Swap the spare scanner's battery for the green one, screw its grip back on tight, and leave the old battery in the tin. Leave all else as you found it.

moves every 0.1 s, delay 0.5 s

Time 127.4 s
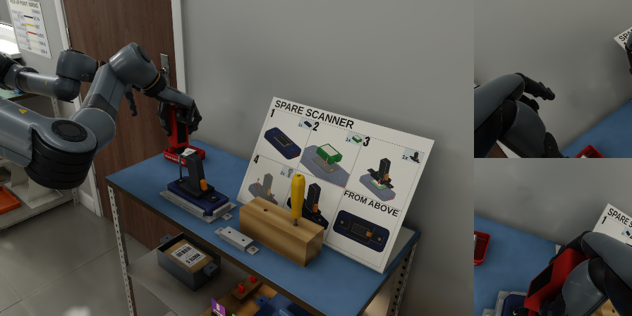C528 R460601490499600505591499541036t512518623i526569625m506572624r486543556e428569387 L435593524549586511428547449071t517513622i529395624m506457575r487460567e319581553

Rt517538487m499480492
R500501500500500500500
R499500500501493500500
R499500500501487500500
R499500500501484500500t512537488m499482493
R499499501501486500500
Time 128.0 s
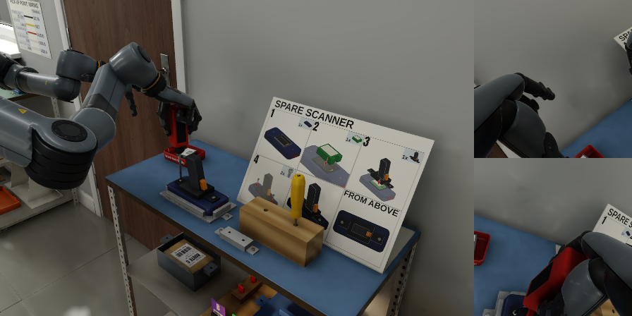C528 R460601490499600505591499541036t515518623i526569625m506571624r486543556e428568387 L435593524549586511428547449071t517513622i529395624m506457575r487460567e319581553

R499499501501493499500t506537488i498480494m499484494
hold
R499499501500501500500t501537488m499486495
hold
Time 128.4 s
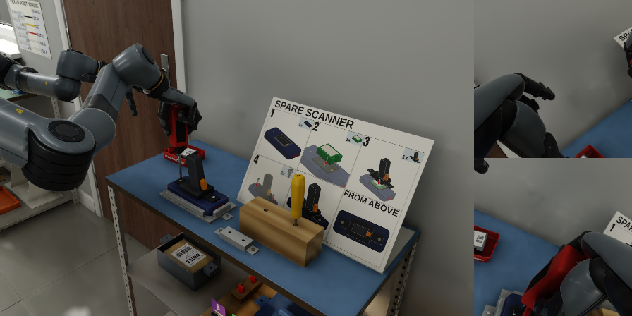C528 R460601490498600505584499554035t521518623i526571625m506570623r486543556e428568385 L435593524549586511428547449071t517513622i529395624m506457575r487460567e319581553

hold
Rt500536488
hold
R500499500500497500500
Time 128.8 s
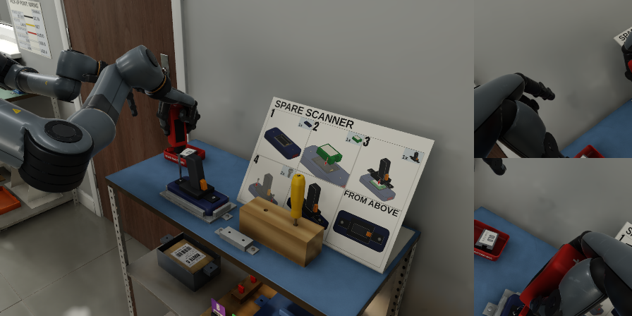C528 R460601490498600505578499563035t525518624i526571625m506568623r486543556e428567382 L436593524549586511428547449071t517513622i529395624m506457575r487460567e319581553

R501499500500495500500t500536488
R501498500500496501500
R500496500t499536488
R500493500501500500500
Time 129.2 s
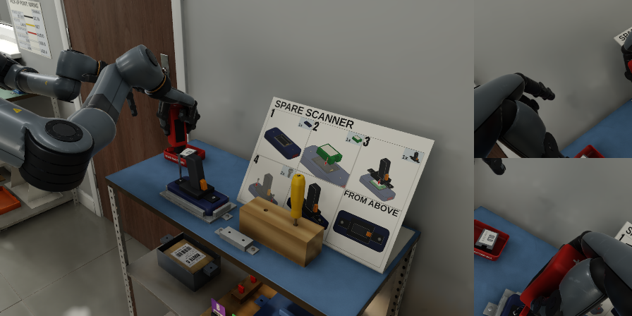C528 R459601490498600505578499563035t524518624i526571625m506568623r486543556e428567382 L435593524549586511428547449071t517513622i529395624m506457575r487460567e319581553

R499491500
hold
Rt500536488m500484493
hold
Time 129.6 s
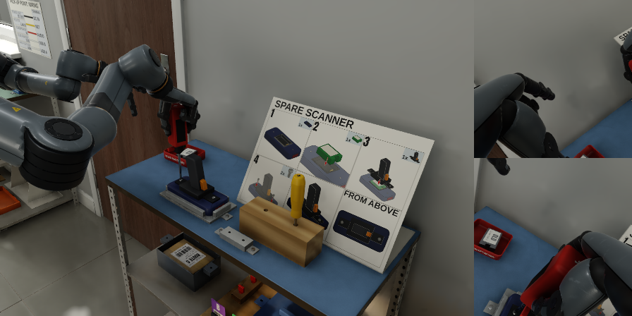C528 R460601490497600504575500567035t522518624i526571625m506569624r486543556e429566382 L435593524549586511428547449071t517513622i529395624m506457575r487460567e319581553

hold
hold
hold
hold
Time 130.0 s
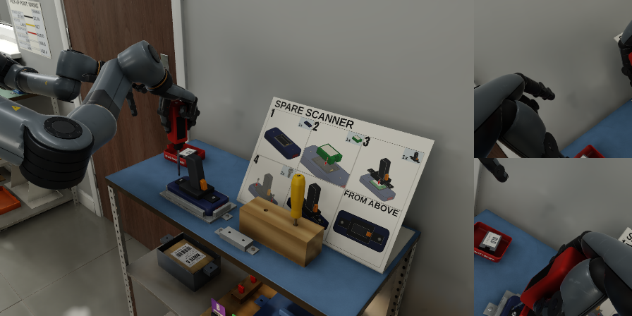C528 R459599490497600505575499566035t520518624i526571625m506570624r486543556e429565382 L435593524549586511428547449071t517513622i529395624m506457575r487460567e319581553

hold
hold
hold
hold
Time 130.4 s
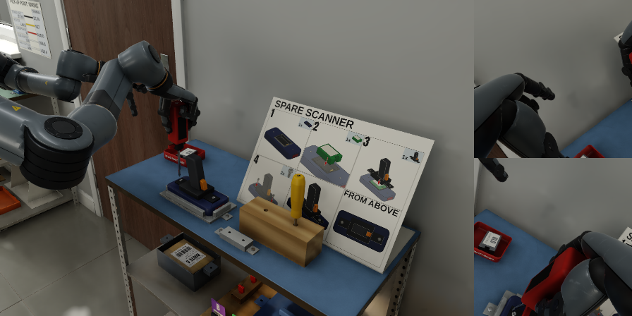C528 R460599490497600505575499566036t517519623i526571625m506571624r486543556e429565382 L435593524549586511428547449071t517513622i529395624m506457575r487460567e319581553

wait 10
R500494500t502535489i499480494m500482493
R500491498500501500500
R499489492499505499500
R498490484499510499500e500496491
R497490480499514499500e500495489
R498490477499515499500e498499489
R501489475499515499500e498498488
R508488471498514499500
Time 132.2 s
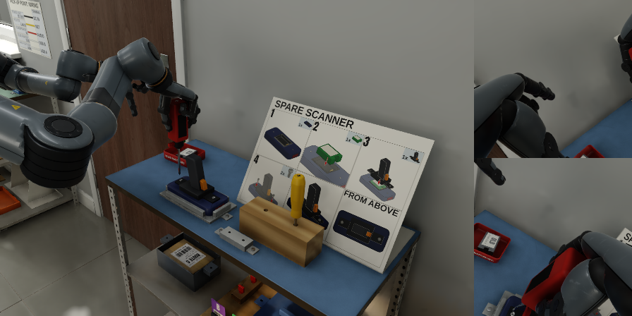C528 R460597490497600505576499565036t517518623i526570625m506571624r486543556e429565382 L436593524549586511428547449071t517513622i529395624m506457575r487460567e319581553

R520487469499509500500
R530488467499503500500
R537490468500498500500
R541491471500494500500
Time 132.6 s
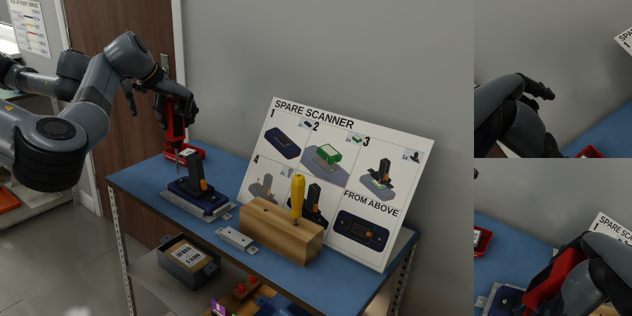C528 R459593481500600504587498549036t516518623i526570625m506571624r486543556e429564378 L435593524549586511428547449071t517513622i529395624m506457575r487460567e319581553

R543493474500491500500
R544494477500489499500
R545495477500488499500e500486491
R546495477500487500500e502486496
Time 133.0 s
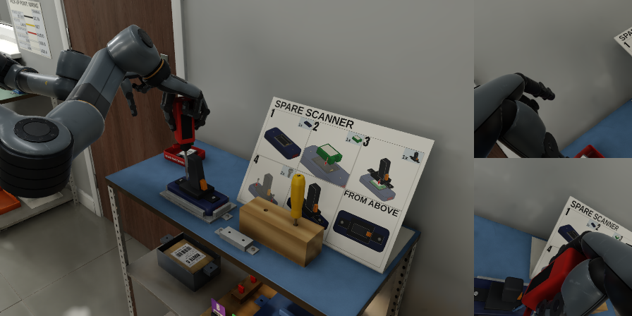C528 R469588467501600503592498539036t516518623i526570625m506571624r486543556e427561369 L435593524549586511428547449071t517513622i529395624m506457575r487460567e319581553

R546495477501487500500e504489502
R545496478501488499500
R541498480500489499500
R535500483500490499500
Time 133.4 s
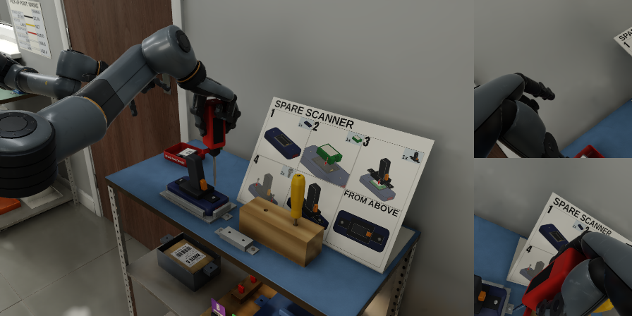C528 R487586456500600502585499552036t516518623i526570625m506571624r486543556e426556362 L435593524549586511428547449071t517513622i529395624m506457575r487460567e319581553

R523507489500493499500
R510513494
R502509497500499500500
hold
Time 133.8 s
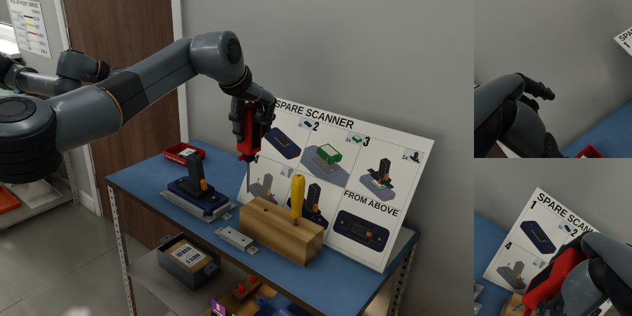C528 R507585446499600503574499567036t516518623i526570625m506571624r486543556e427551363 L436593524549586511428547449071t517513622i529395624m506457575r487460567e319581553

hold
hold
hold
R500499500
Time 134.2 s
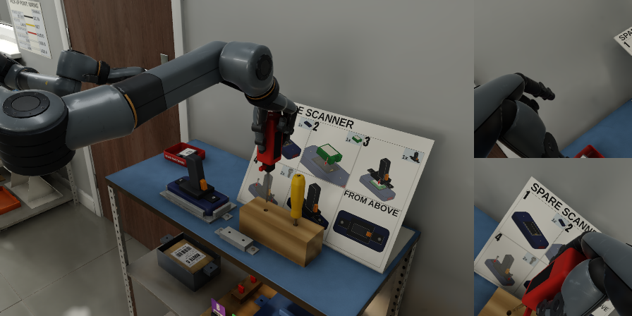C528 R516589442499600503568499573036t516518623i526570625m506571624r486543556e430551367 L436593524549587511428547449071t517513622i529395624m506457575r487460567e319581553

hold
hold
hold
hold
hold
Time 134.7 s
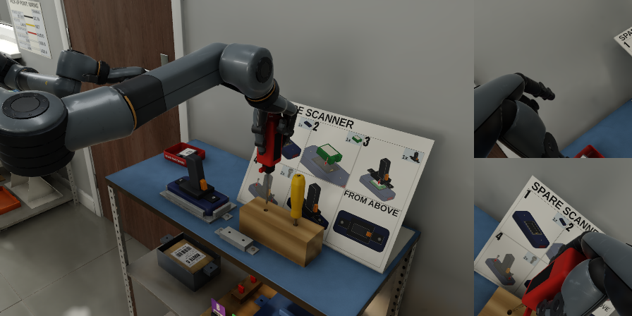C528 R516589442499600503568499573036t516518623i526570625m506571624r486543556e430551367 L436593524549586511428547449071t517513622i529395624m506457575r487460567e319581553

hold
Rt505536489i499481494m500482492
hold
hold
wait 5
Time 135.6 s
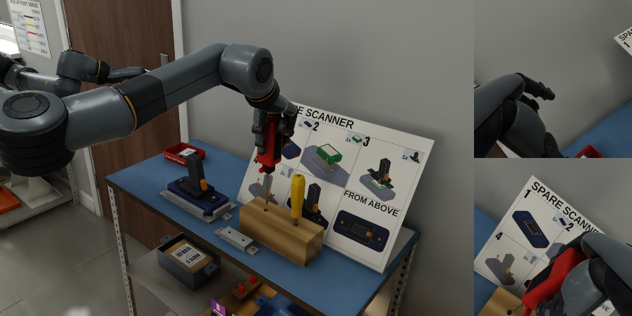C528 R516589442499600503568499573036t517518623i526570625m506570624r486543556e430551367 L436593524549586511428547449071t517513622i529395624m506457575r487460567e319581553

hold
R499504500
R498510500501500500500
R498515500
R499516500
R500519500
R500522500
R499525500
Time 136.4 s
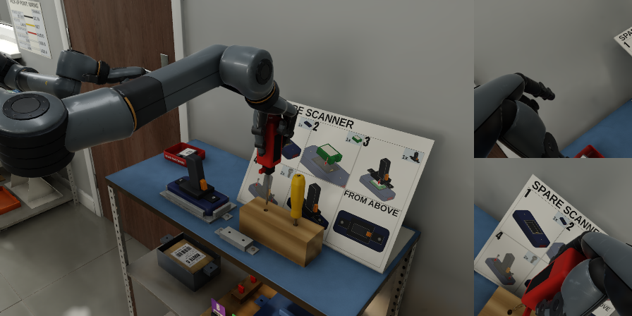C528 R516591442499600503568499573036t517518624i526570625m506570624r486543556e430551367 L435593524549586511428547449071t517513622i529395624m506457575r487460567e319581553

R499524500
R499519500500500499500
R499513500
R500505500
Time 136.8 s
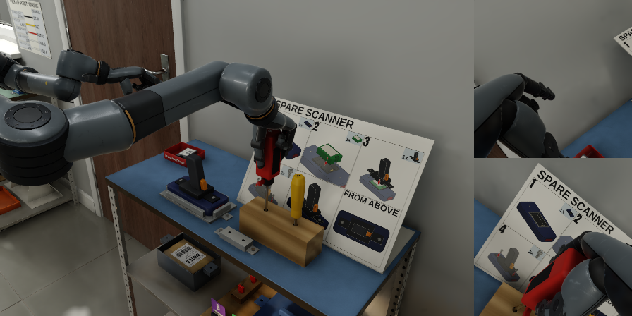C528 R516599442499600504568498573036t517518624i526570625m506570624r486543556e429555368 L435593524549586511428547449071t517513622i529395624m506457575r487460567e319581553

hold
hold
hold
hold
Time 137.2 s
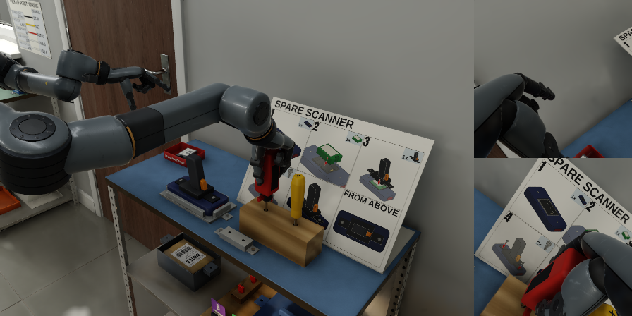C528 R516609442499600503568498573036t517518624i526570625m506570624r486543556e428559369 L436593524549586511428547449071t517513622i529395624m506457575r487460567e319581553

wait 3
R500500500t501519496i500490498m500491497
Rt499500500i500499500m500499500
Rt500499500i500501500m500501500
Rt500499500i500502500m500502500
Rt500499500i500502500m500502500
Rt500498500i500503500m500502500
Rt500494500i501508500m500508500r500498504
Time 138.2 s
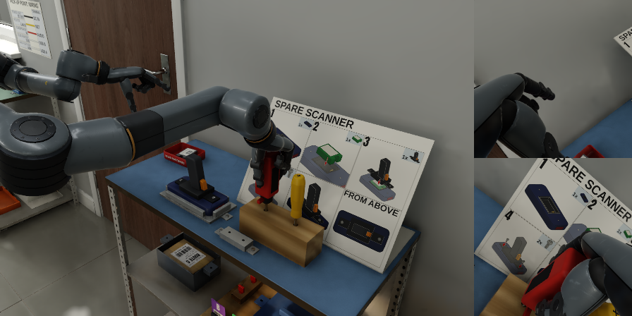C528 R516610442499600503568498573036t517518624i526570625m506570624r486543556e428560369 L435593524549586511428547449071t517513622i529395624m506457575r487460567e319581553

Rt500490499i501513499m500513500r500497506
Rt500491500i501513500m500514500r500497507
Rm500509500r500499506
Rt500498500i500504500r500500504
Rr500500503
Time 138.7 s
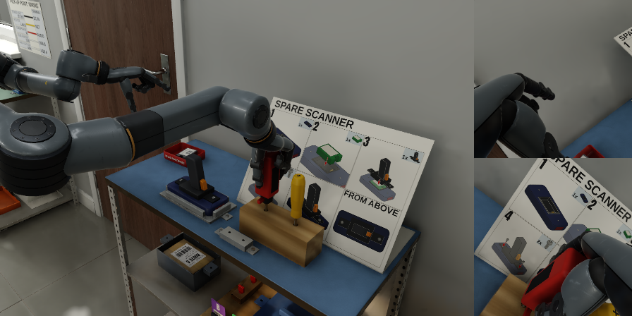C528 R516610442500600504568498573042t517515624i526573625m506573624r486543556e428560369 L435593524549586511428547449071t517513622i529395624m506457575r487460567e319581553

hold
Rr500500501
R500495500
R500486500
